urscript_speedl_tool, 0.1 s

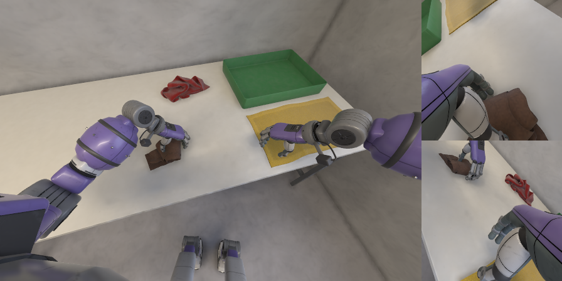R 217 463 255, 0 100 0, -76 0 64, 51, tips 15 14 124, 21 80 125, 4 80 125, -12 80 121. L -150 541 304, -21 97 -8, -90 -23 -36, 72, tips 15 -3 124, 21 -90 125, 4 -90 125, -13 -91 121. Base. Head 5 58. Camera 565, 0 85 53, 100 0 0

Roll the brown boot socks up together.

speedl(in_tool([0.000, 0.000, 0.000, 0.00, 0.00, 0.00]), a=5) # right
rq_move(120) # right
set_thumb([0.000, 0.000, 0.000]) # right
set_index([0.000, 0.000, 0.000]) # right
set_middle([0.000, 0.000, 0.000]) # right
set_ring([0.000, 0.000, 0.000]) # right
speedl(in_tool([-0.001, 0.019, 0.002, 0.08, -0.02, 0.00]), a=5) # left
rq_move(89) # left
set_thumb([0.000, 0.000, 0.000]) # left
set_index([0.000, 0.000, 0.000]) # left
set_middle([0.000, 0.009, 0.000]) # left
set_ring([0.000, 0.010, 0.000]) # left
set_base([0.000, 0.000, 0.00])
set_head([0.00, 0.00])
